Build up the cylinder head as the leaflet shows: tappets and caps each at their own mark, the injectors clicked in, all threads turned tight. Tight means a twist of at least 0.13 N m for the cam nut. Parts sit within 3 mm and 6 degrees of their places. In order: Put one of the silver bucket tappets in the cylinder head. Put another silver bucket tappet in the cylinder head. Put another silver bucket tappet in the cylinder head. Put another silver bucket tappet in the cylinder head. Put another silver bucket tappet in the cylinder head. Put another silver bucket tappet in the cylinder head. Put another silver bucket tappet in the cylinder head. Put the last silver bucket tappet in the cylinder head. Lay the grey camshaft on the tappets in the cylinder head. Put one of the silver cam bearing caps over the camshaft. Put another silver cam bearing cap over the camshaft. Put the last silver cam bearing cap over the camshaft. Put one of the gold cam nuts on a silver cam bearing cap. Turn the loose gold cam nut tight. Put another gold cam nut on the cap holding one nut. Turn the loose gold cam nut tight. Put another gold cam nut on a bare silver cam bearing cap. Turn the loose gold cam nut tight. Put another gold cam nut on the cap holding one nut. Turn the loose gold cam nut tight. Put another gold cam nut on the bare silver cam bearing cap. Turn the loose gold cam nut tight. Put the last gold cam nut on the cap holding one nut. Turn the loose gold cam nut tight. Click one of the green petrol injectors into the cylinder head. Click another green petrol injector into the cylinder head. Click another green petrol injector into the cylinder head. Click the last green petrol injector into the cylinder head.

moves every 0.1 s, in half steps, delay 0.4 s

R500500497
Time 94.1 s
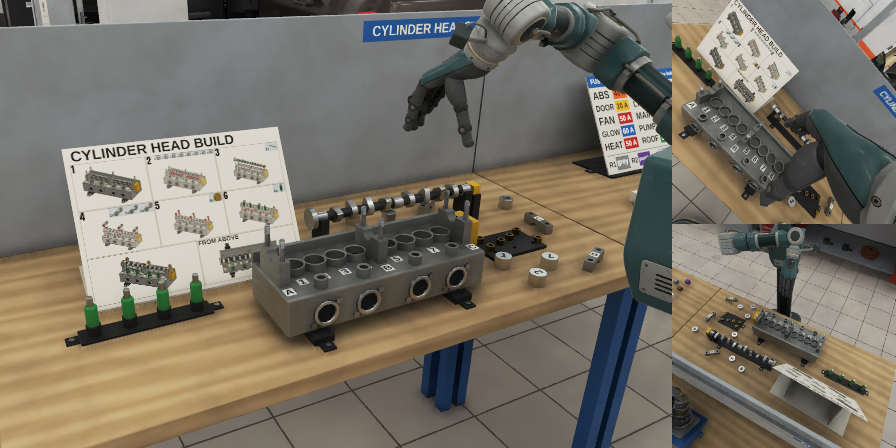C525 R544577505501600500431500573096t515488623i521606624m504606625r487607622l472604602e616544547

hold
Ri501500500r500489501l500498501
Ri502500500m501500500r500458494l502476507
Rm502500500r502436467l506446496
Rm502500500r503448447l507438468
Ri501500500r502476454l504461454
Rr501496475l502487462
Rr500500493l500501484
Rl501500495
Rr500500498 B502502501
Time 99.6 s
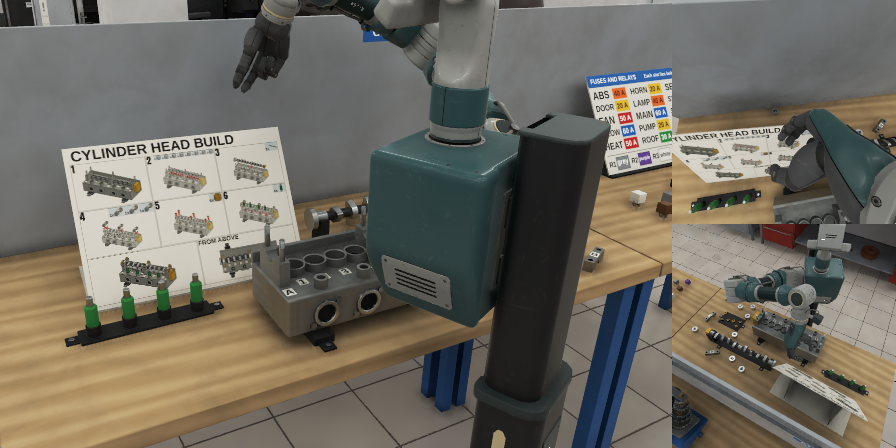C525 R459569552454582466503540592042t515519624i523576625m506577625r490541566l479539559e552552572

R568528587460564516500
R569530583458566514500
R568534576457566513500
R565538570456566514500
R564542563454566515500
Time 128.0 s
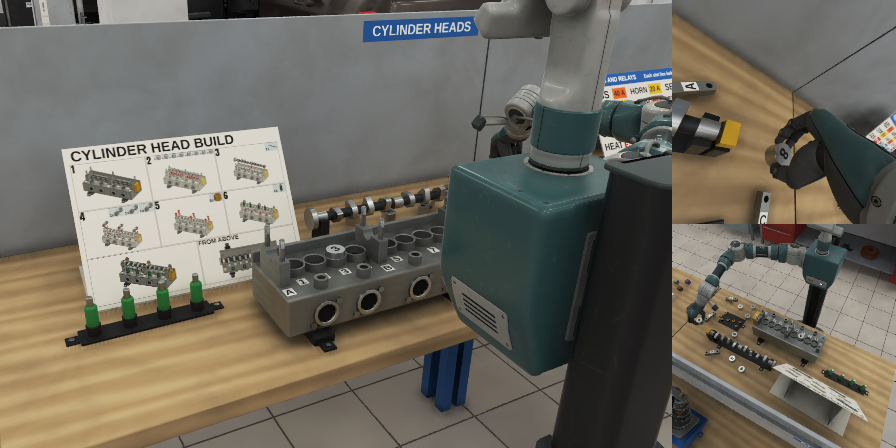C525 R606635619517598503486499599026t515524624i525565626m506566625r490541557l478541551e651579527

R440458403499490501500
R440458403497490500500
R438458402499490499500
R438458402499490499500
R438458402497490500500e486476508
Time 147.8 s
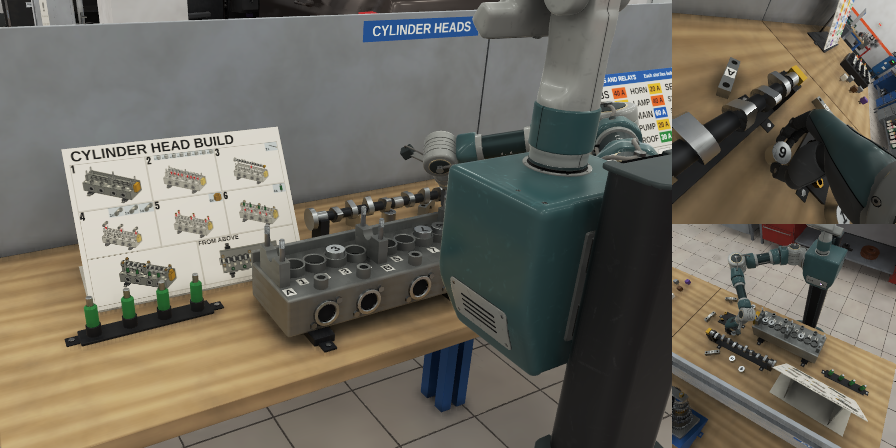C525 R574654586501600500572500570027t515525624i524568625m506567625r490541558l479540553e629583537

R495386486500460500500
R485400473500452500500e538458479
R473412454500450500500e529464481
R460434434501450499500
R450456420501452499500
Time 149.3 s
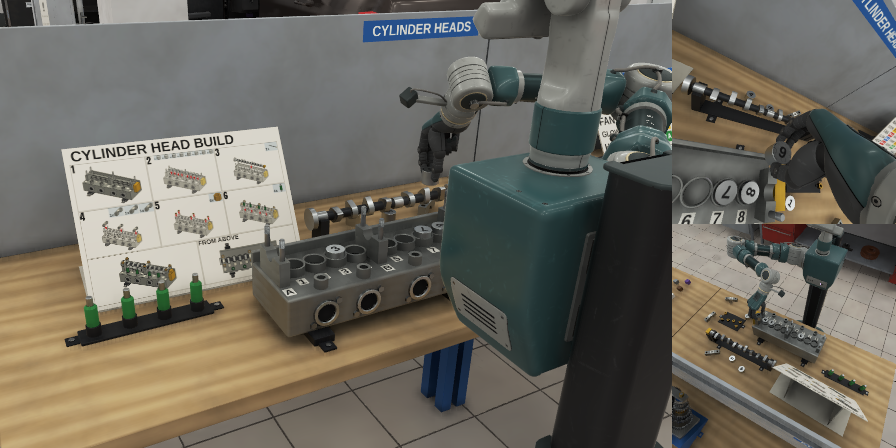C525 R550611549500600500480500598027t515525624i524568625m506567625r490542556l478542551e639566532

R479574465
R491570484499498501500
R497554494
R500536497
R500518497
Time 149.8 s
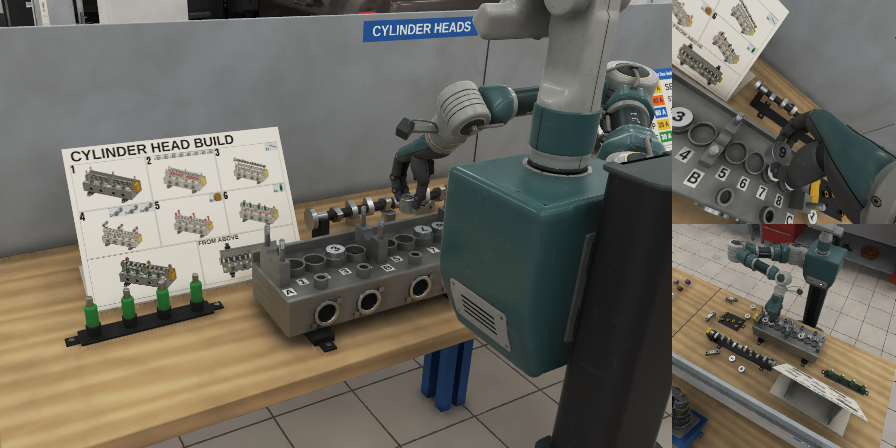C525 R539620530500600501452500588027t515525624i524568625m506567625r490543556l478542551e630566535

hold
hold
R500500497
hold
hold
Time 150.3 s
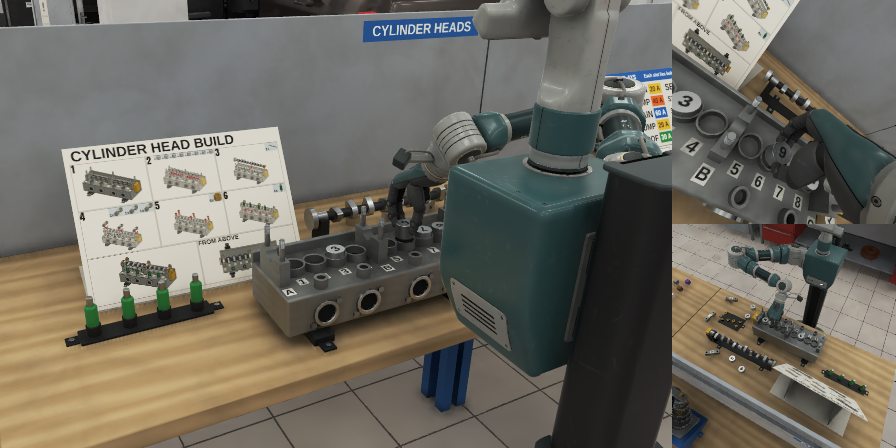C525 R538630529500600500451500587027t515525624i524568625m506567625r490543556l478542551e628572537

R499504496
R500508494
R500514494
R499514496
R497512497
R499510499
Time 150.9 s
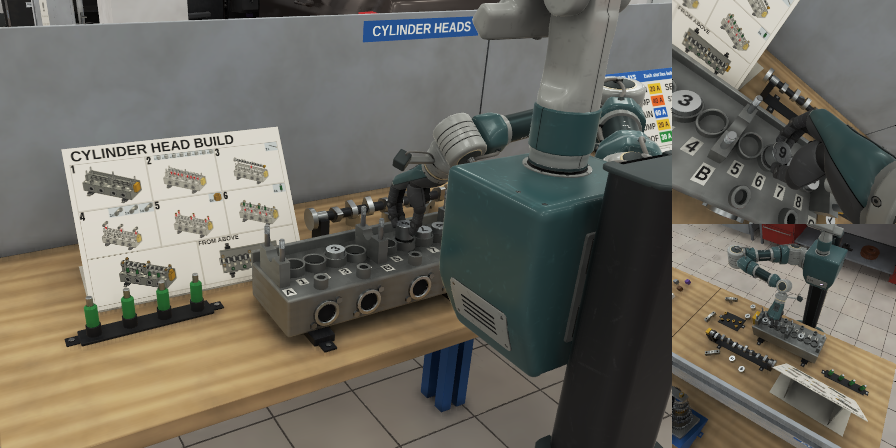C525 R538631529500600500452500587027t515525624i524568625m506567625r490543556l478542551e628572537

hold
hold
Rt501518495i499489497m500492498
Rt500506499i500496499m500497499
R500500497t500499500i500501500m500501500
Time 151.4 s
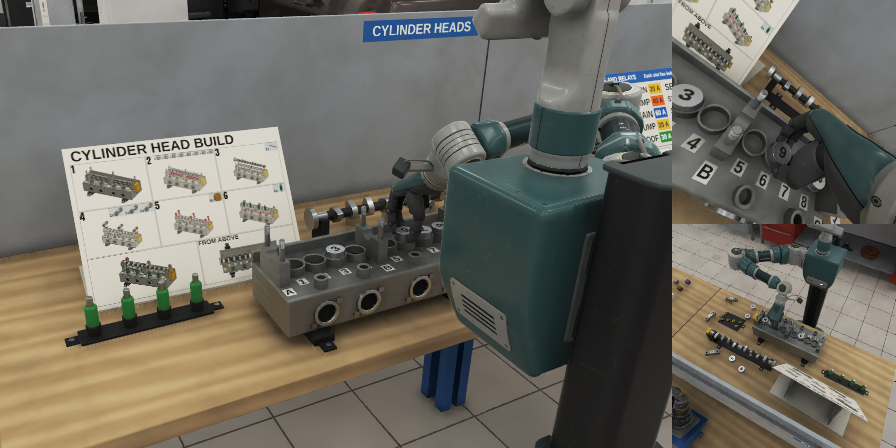C525 R538634529500600500451500587027t515525624i524568625m506567625r490543556l478542551e627574537

R500496497t500499500i499502500
R500486497t500499500i499502500m500502500
R499470499t500499500i500502500m500503500
R498456513500502500500t500495500i500505500m500506500r500499501l500499501
R499450534500504500500t500494500i500507500m500508501r500499502e515470489
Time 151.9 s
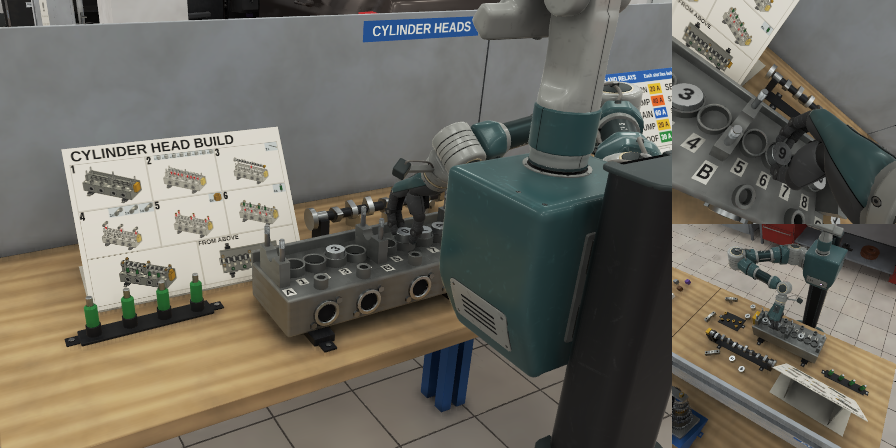C525 R538634529500600500451500587030t514523624i524569625m506567624r490543556l478542551e628574537

R498468565500512500500r500498506l501498505e514482492
R497488590500522500500t501497500r500499504l501499504
R498506606500528500500
R498510609500532500500r500498503l501499503
R498510606501532499500r500498503
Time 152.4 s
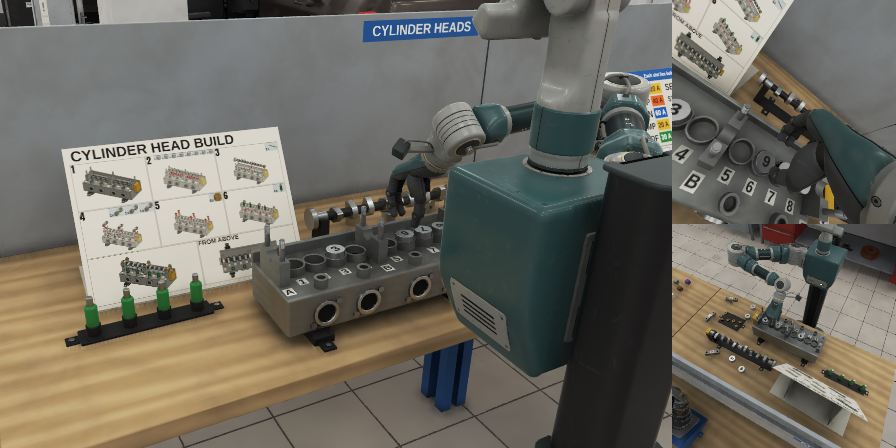C525 R538626534500600500453500588042t514518624i524575625m506575625r490542557l478541552e629570536

R496508605501532499500r500499503l501499503
R498508606503532500500r500500502l500500502
R498508606501532501500
R498510606501532501500r500501502
R496508607500532500500
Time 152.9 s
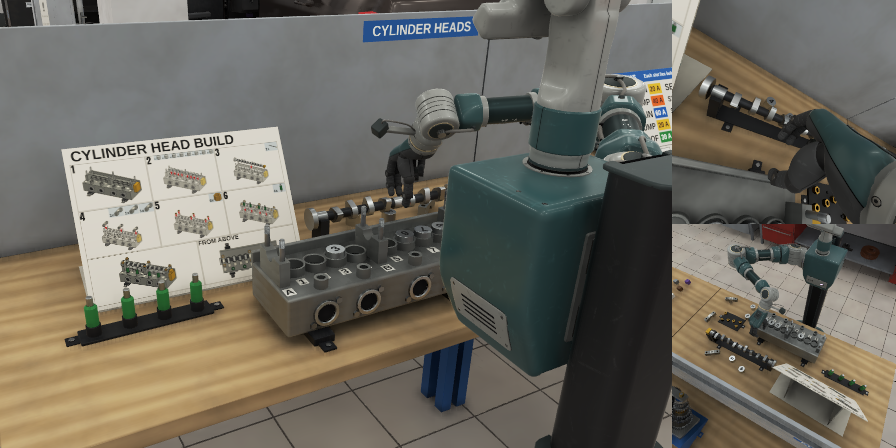C525 R538627561500600499477501597046t515516624i523577625m506577626r490539563l479539557e628571537

R498508606500532500500
R496510602501530501500
R497520588503524500500
R496530569503514500500
R497540541503506500500
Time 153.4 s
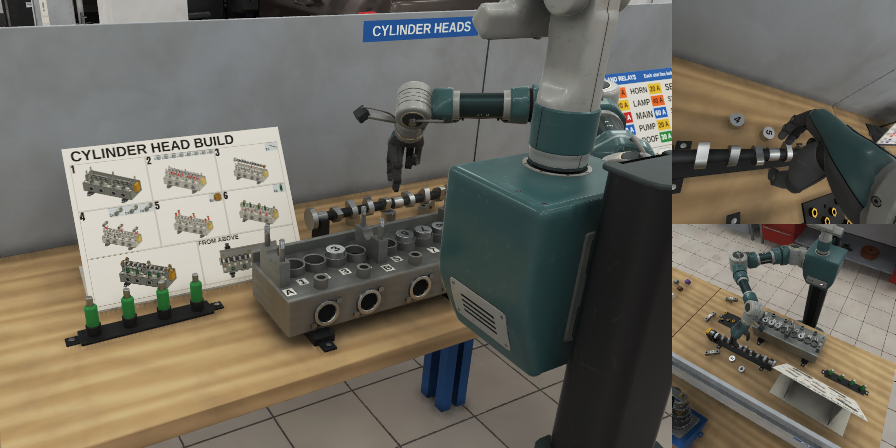C525 R538630589500600499505501600046t515516624i523577625m506577626r490540566l479539559e618574539

R498542518503502500500
R500536503
R499524499
hold
R499502496
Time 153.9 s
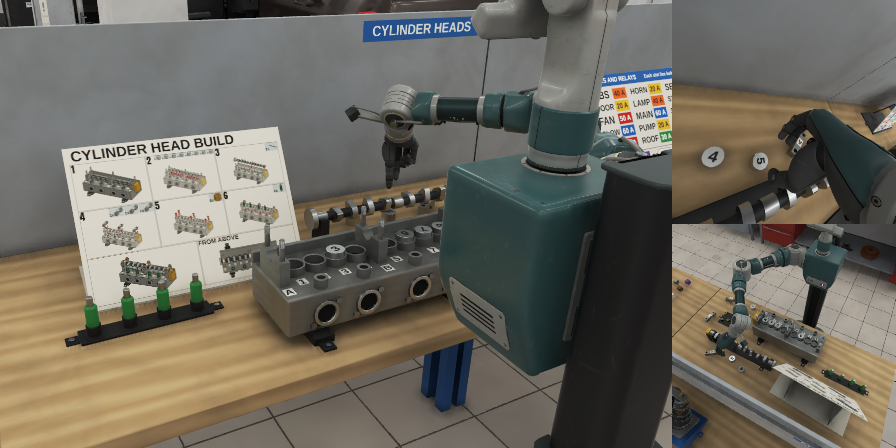C525 R538636607500600499519501598046t515516624i523577625m506577626r490540566l479539559e606578541

hold
hold
hold
R500510497
R502526496
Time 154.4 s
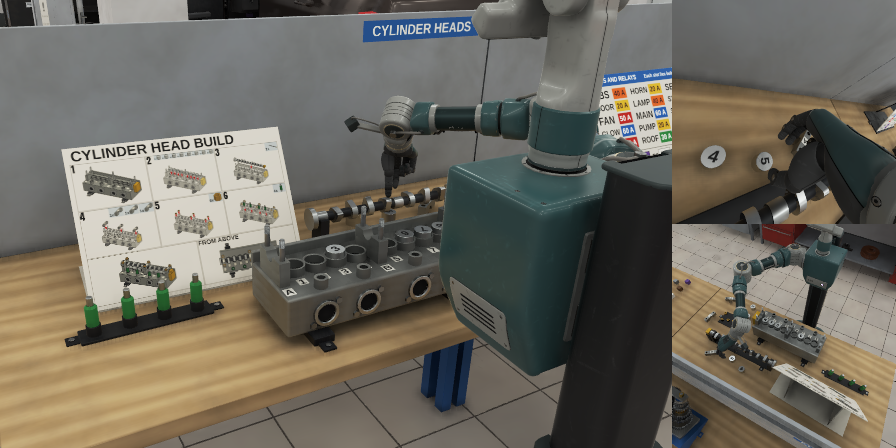C525 R538642607500600500520500598046t515516624i523577625m506577626r490540566l479539559e605581541

R503546494
R504556496
R503556497
R500548497
R499534496
R499522496
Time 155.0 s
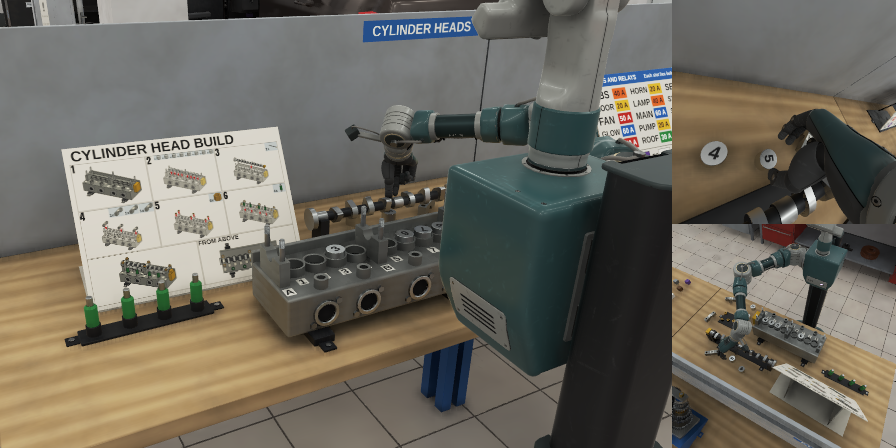C525 R538648607500600500520500598046t515516624i523577625m506577626r490540566l479539559e605583541

R500508497
R500502497
hold
hold
R499498499
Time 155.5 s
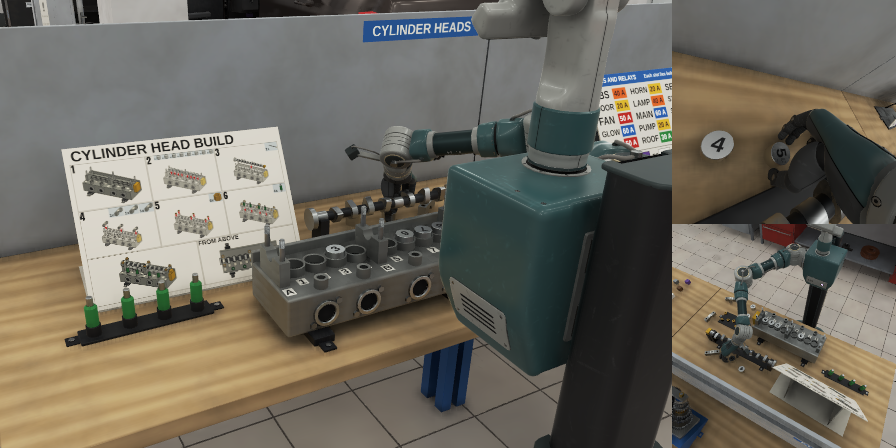C525 R539658607500600500519500598046t515516624i523577625m506577626r490540566l479539559e604588541

R497498497
R497498497
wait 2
Rt500506500i500495500m500494500
Rt500511500i500489500m500488500
Rt500512500i500488500m500488500
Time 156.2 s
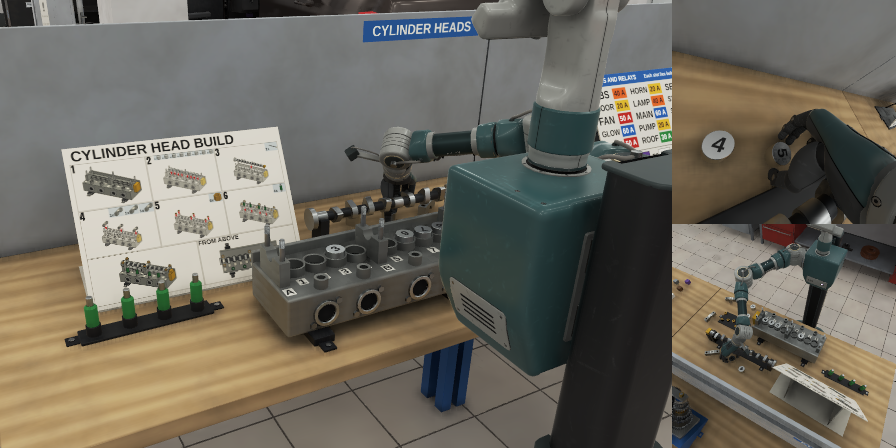C525 R538658607500600500519500598046t515516624i523577625m506577626r490540566l479539559e604588541

Rt500511500i500488500m500488500
Rt500503499i500499499m500499498
Rt501514496i499496498m500495497r500500498l500501498
Rt502524492i498492497m500492495r500500497l501500497
Rt502525492i498489497m500489496l501501497
Rt502525492i498486496m500486495r500500497l501501497
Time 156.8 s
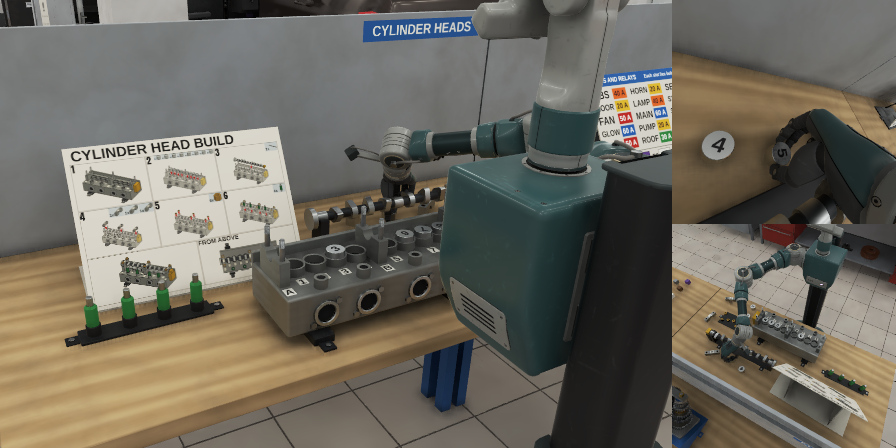C525 R538658607500600500519500598029t515523625i524567626m506566627r490540566l479539559e604588541

R500496497t502524493r500500497
R500494497l500500498
R499490499t502524492r500500497l500500498
R497482497
R499472496m499487495r500501497l500501498e500480500
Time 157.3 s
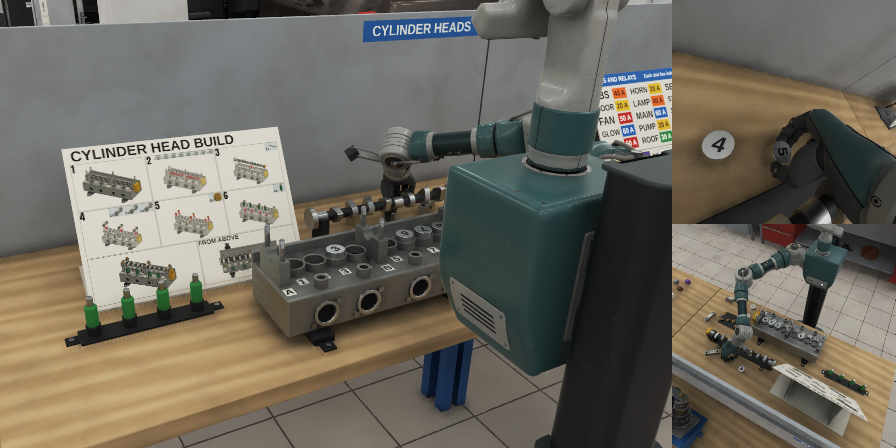C525 R538658607500600500519500598027t516526624i524569625m506567625r490540562l479540555e604588541

R499452496e503470500
R502428496e506468500
R499408487500498500500r500501498l500501499e511464500
R498396474500494500500e520454498
R495398450500486500500
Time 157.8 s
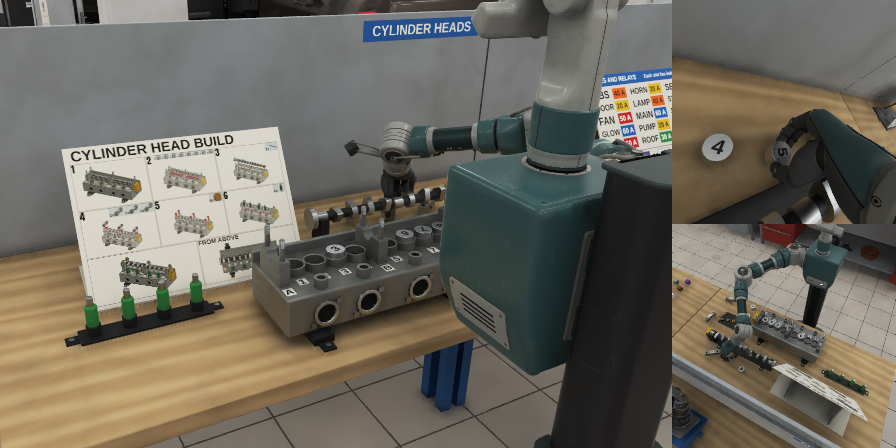C525 R538654607500600500519500598027t516525624i524568625m506567625r490541558l479541553e604586541

R493414425500480500500r499501499
R489440403500476500500
R487464389500476500500
R486482382499474499500
R486490379499474499500
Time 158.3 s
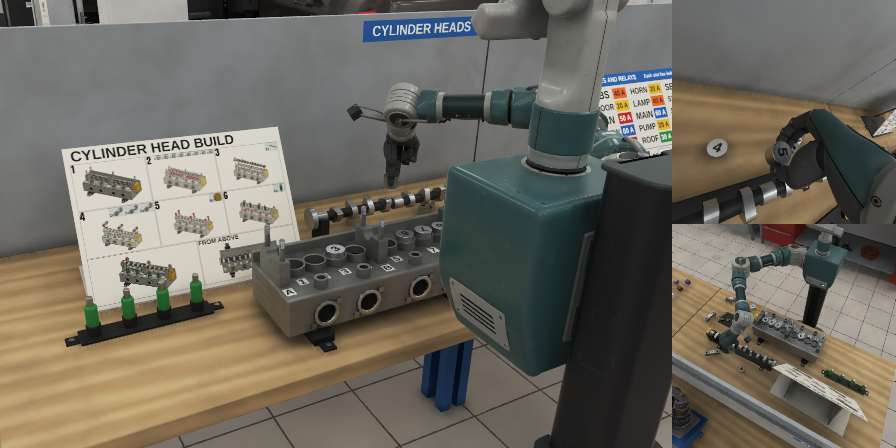C525 R538632601500600500513500599027t516525624i523568625m505566625r490542556l478542551e610575541

R487490381499474499500
R486490379500474500500
R486492379500474500500
R487494378499474499500
R486492379497476500500t501524492m500488495r500501500
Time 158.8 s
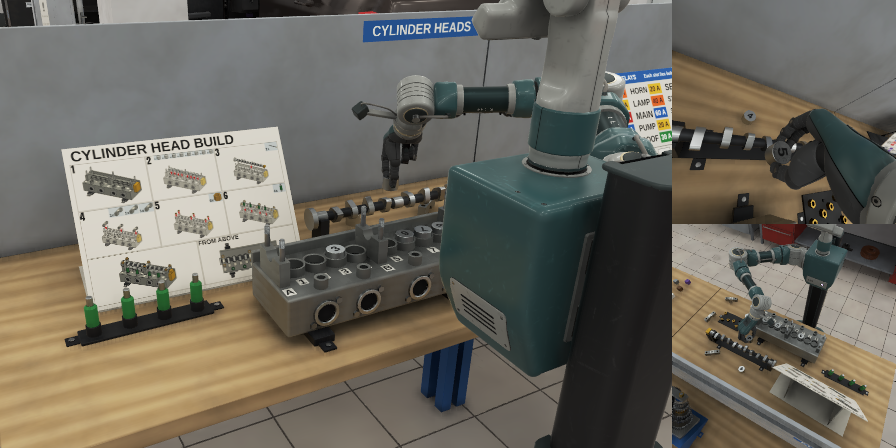C525 R535624573500600501492499600027t516525624i523568625m505566625r490542556l478542551e619570539

R486492379497476500500e487484501
R488496388499478499500
R489506398499484499500
R490522422500490500500
R493538454
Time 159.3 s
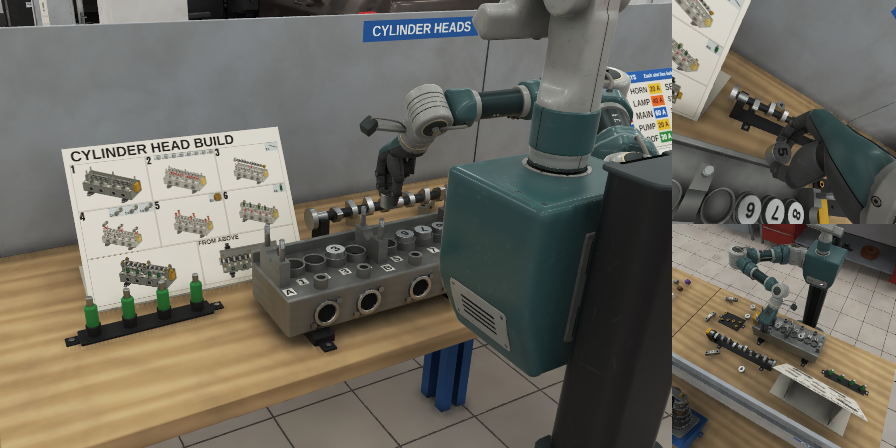C525 R531622544500600500470500595027t516525624i523568625m505566625r490543556l478542551e621568538

R498542480
R499534493
R499520496
R499508499
hold
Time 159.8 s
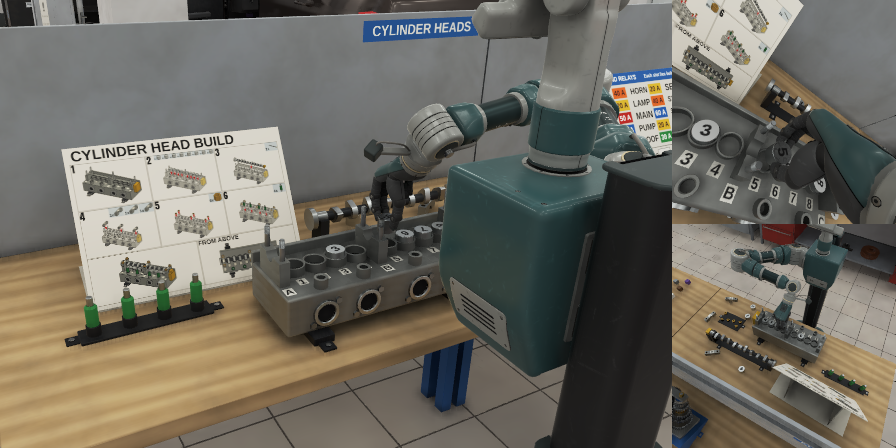C525 R529627525500600501460499592027t515525624i523568625m505567625r490543556l478542551e613567539

hold
hold
R499504496
R499510493
R499514493
R499514496
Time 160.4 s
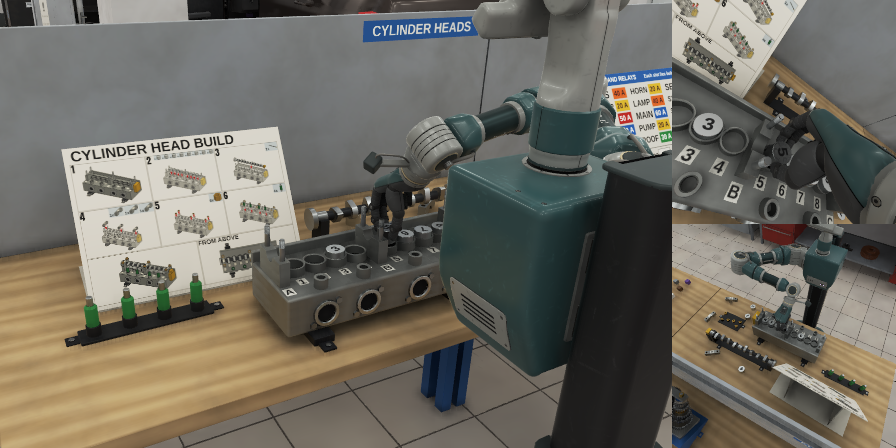C525 R529631524500600500460500592027t515525624i523568625m505567625r490543556l478542551e612570540

R500512497
R500510497
Rt500524492
hold
hold
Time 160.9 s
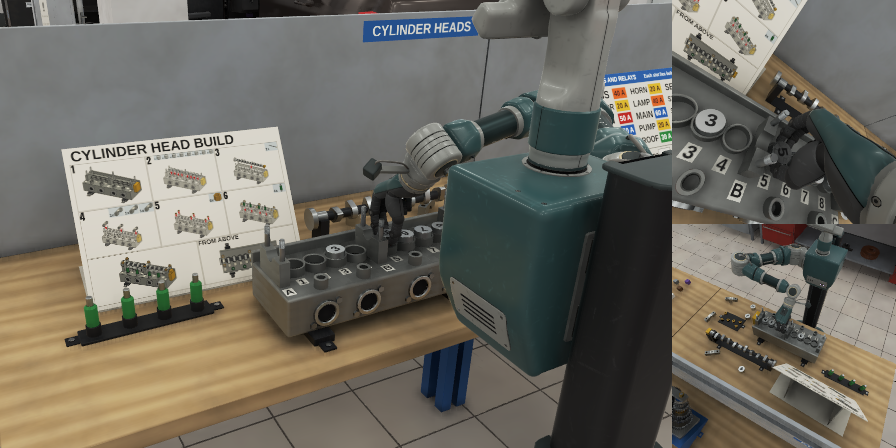C525 R529634524500600500460500592027t515525624i523568625m505566625r490543556l478542551e611572540

Rt500513497i499493498m500494498
Rt501500500i500501500m500499500
R500500497t501499500m500501500
R500496497t501499500i500502500m500502500
R500484497t500499500i500502500m500503500
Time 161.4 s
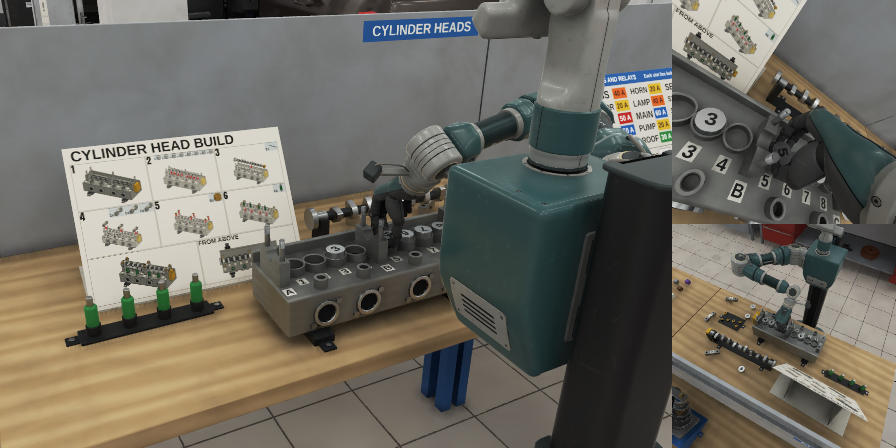C525 R529634524500600501460499592027t514525624i523568625m505566625r490543556l478542551e611572540

R497470500t500498500i500503500m500503500
R495454515t500493500i500508500m500508500r500498503l501498502
R492448538t500494500i500506500r500497504l500499503
R488464572502500496500m501506500r500498507l501498506
R481486597502500493500i500501500
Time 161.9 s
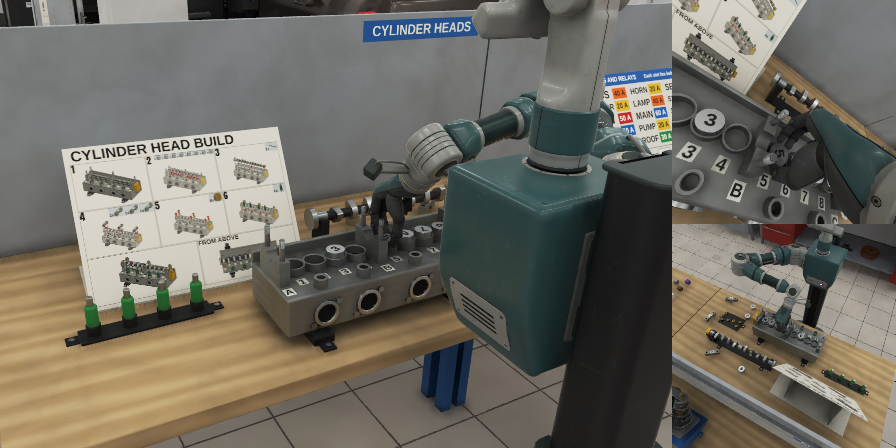C525 R529632524500600500460500592032t515522624i524570625m505569625r490543556l478542551e611572540

R479500610503500492500r500500504l500500503e504498499
R478502611504500493500r500500502l500500502
R479500610504500493500r500500502l500500502
R479502610504500493500r500500502
R479502610504500493500
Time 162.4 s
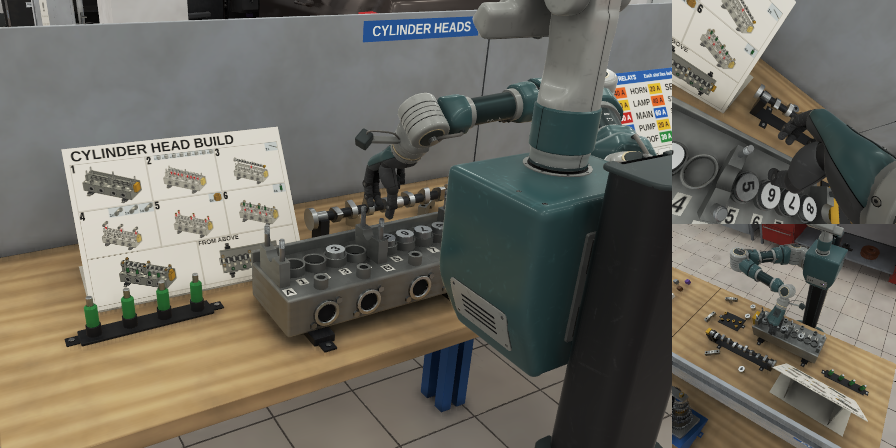C525 R526625540503600501460501592046t515516624i524577625m506577625r490540563l479539557e615568539

R476504610506500495500
R476504610506500495500
R476504610506500492500
R478506608506500492500
R479514604504500493500
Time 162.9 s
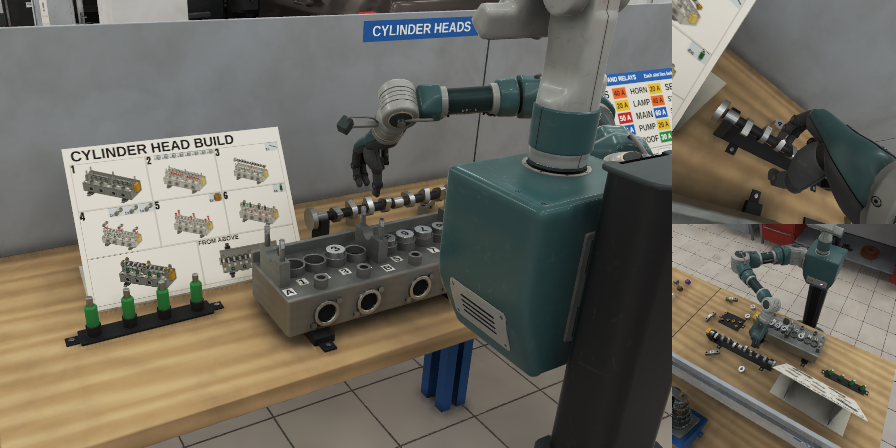C525 R522625569510599503460501592046t515516624i524577625m506577625r490540566l478539559e611569540

R483534584
R487552559
R492562529503500500500
R495556510
R499542499
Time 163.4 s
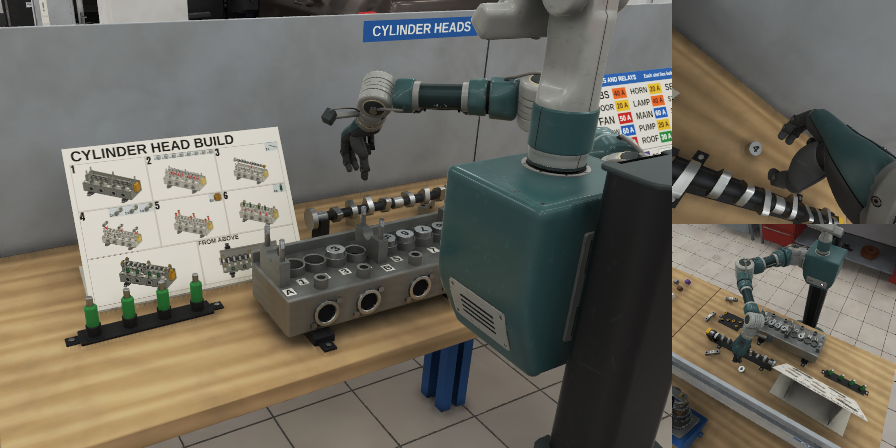C525 R518627595516599506461501592046t515516624i524577625m506577625r490540566l478539559e599572540

R499526496
R499512496
hold
hold
hold
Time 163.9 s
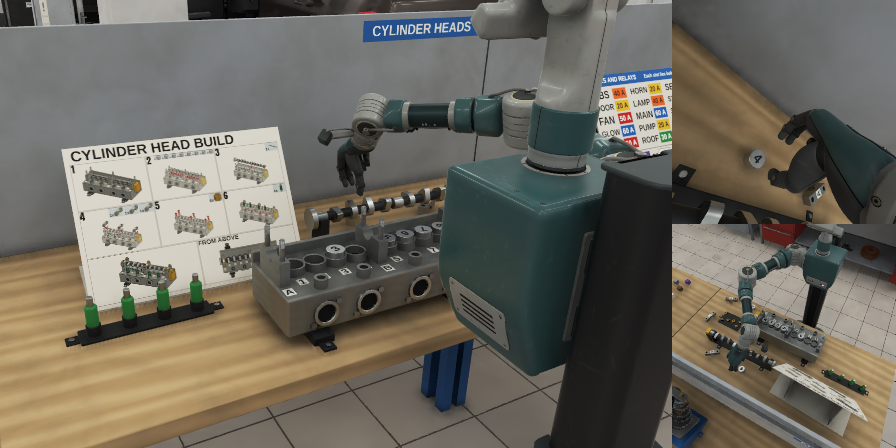C525 R516640603516598507461500592046t515516624i524577625m506577625r490540566l478539559e593579540

R500510497
R502526496
R502546496
R502556496
R502558496
R500548497
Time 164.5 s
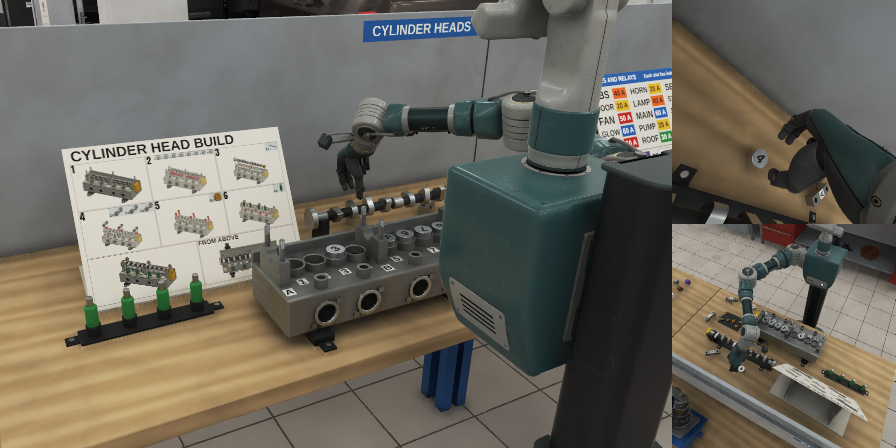C525 R516643603516598507461500592046t515516624i524577625m506577625r490540566l478539559e592580540

R499534496
R499522496
hold
hold
hold
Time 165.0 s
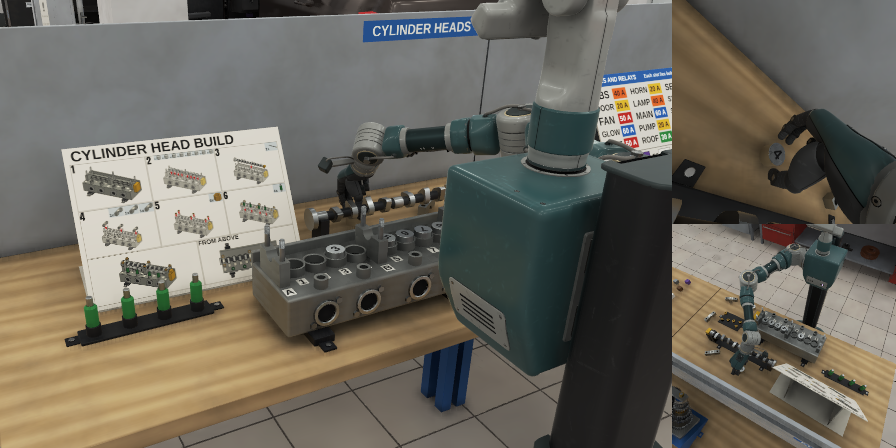C525 R516656603516598507460500592046t515516624i524577625m506577625r490540566l478539559e591587540

hold
hold
hold
R499498496
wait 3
Rt500506500i500495500m500495500
Rt500511500i500489500m500490500
Rt500512500i500488500m500489500
Rt500511500i500488500m500489500
Rt500503499i500499499m500500499
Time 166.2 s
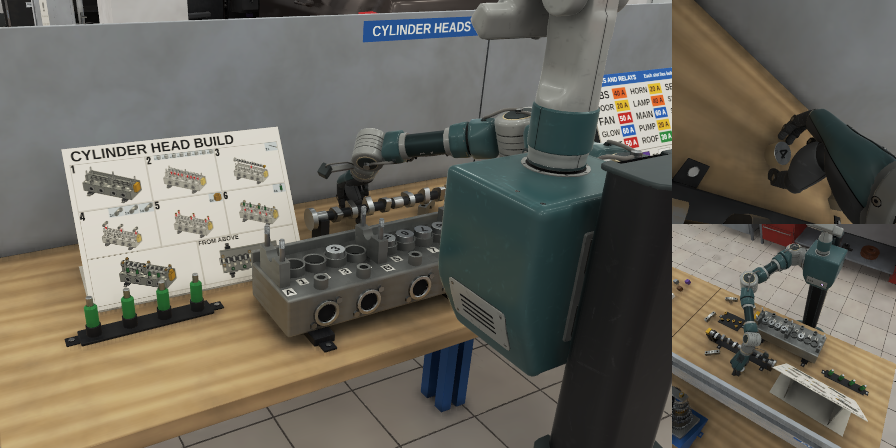C525 R516658603516598507460500592046t515516624i524577625m506577625r490540566l478539559e591588540

Rt501513496i499496498m500497498r500500498l501500498
Rt503524492i498492496m499493496r500500497
Rt503525492i498488497m499490496l501500497
Ri498486497m499488496r500500497
R499496499i498485496r500500497l501500498
